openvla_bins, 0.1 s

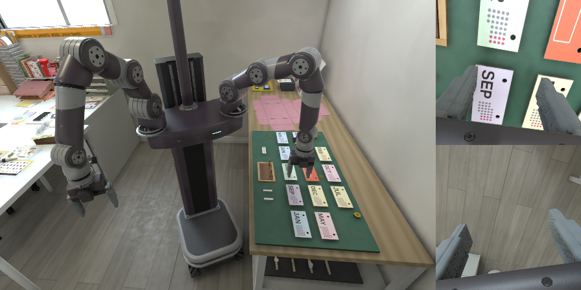R -394 206 745, 5 80 60, 94 -24 23, 94. L 367 132 1025, 6 80 60, 99 2 -12, 72. Base. Camera 1621, -5 -80 -59

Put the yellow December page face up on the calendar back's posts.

128 128 128 128 128 128 255 135 133 123 128 128 128 195 128 128 128
